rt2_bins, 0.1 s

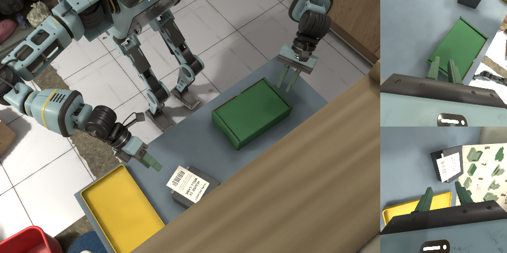R 539 -402 924, 67 19 -72, 69 21 69, 55. L 626 84 937, 18 -58 -79, -95 -30 1, 21. Base. Camera 891 -486 1914, -34 23 -91, 66 75 -6

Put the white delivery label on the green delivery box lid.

0 129 129 126 131 123 131 128 128 128 128 128 128 128 206 128 128 128
